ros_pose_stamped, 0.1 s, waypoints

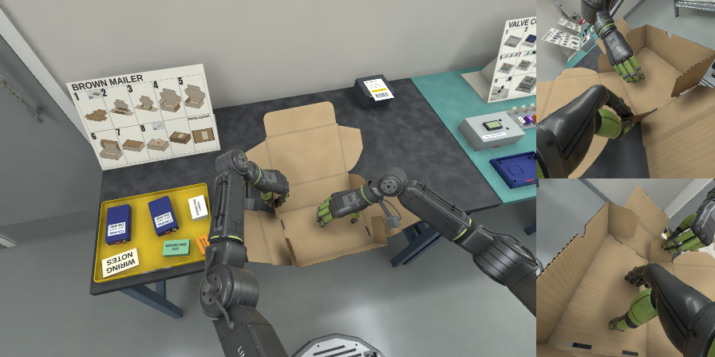R 519 -35 17, 0 2 -100, 13 99 2, 85, tips 15 -3 125, 21 96 125, 4 97 125, -12 97 122, -28 97 106. L 595 147 81, -3 1 -100, 2 100 1, 0, tips 15 -38 124, 23 -50 125, 7 -52 125, -9 -41 58, -21 -40 53. Base. Camera 198 252 848, 53 -11 -84, -22 -97 -1
right_pose: {position: {x: 0.5190, y: -0.0349, z: 0.0168}, orientation: {x: 0.064, y: 0.998, z: 0.008, w: 0.002}}
right_gripper: {position: 0.0848}
right_thumb: {thumb_x: 0.0152, thumb_y: -0.0032, thumb_z: 0.1246}
right_index: {index_x: 0.0209, index_y: 0.0964, index_z: 0.1252}
right_middle: {middle_x: 0.0039, middle_y: 0.0969, middle_z: 0.1254}
right_ring: {ring_x: -0.0125, ring_y: 0.0971, ring_z: 0.1219}
right_little: {little_x: -0.0275, little_y: 0.0974, little_z: 0.1059}
left_pose: {position: {x: 0.5952, y: 0.1467, z: 0.0814}, orientation: {x: -0.009, y: -1.000, z: -0.003, w: 0.017}}
left_gripper: {position: 0.0000}
left_thumb: {thumb_x: 0.0153, thumb_y: -0.0378, thumb_z: 0.1238}
left_index: {index_x: 0.0226, index_y: -0.0502, index_z: 0.1245}
left_middle: {middle_x: 0.0067, middle_y: -0.0520, middle_z: 0.1254}
left_ring: {ring_x: -0.0095, ring_y: -0.0406, ring_z: 0.0577}
left_little: {little_x: -0.0213, little_y: -0.0400, little_z: 0.0527}
base: {forward: 0.0000, left: 0.0000, turn_left: 0.000}

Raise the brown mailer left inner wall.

right_pose: {position: {x: 0.5183, y: -0.0381, z: 0.0056}, orientation: {x: 0.067, y: 0.998, z: -0.008, w: -0.005}}
right_gripper: {position: 0.0866}
right_thumb: {thumb_x: 0.0149, thumb_y: -0.0033, thumb_z: 0.1238}
right_index: {index_x: 0.0208, index_y: 0.0966, index_z: 0.1252}
right_middle: {middle_x: 0.0018, middle_y: 0.1012, middle_z: 0.1270}
right_ring: {ring_x: -0.0124, ring_y: 0.0973, ring_z: 0.1219}
right_little: {little_x: -0.0277, little_y: 0.0983, little_z: 0.1058}
left_pose: {position: {x: 0.5724, y: 0.1430, z: 0.0784}, orientation: {x: -0.008, y: -1.000, z: -0.003, w: 0.018}}
left_thumb: {thumb_x: 0.0213, thumb_y: -0.0768, thumb_z: 0.1008}
left_index: {index_x: 0.0180, index_y: -0.0309, index_z: 0.1144}
left_middle: {middle_x: 0.0037, middle_y: -0.0301, middle_z: 0.1114}
left_ring: {ring_x: -0.0095, ring_y: -0.0409, ring_z: 0.0570}
left_little: {little_x: -0.0210, little_y: -0.0402, little_z: 0.0525}
base: {forward: 0.0000, left: 0.0001, turn_left: 0.000}
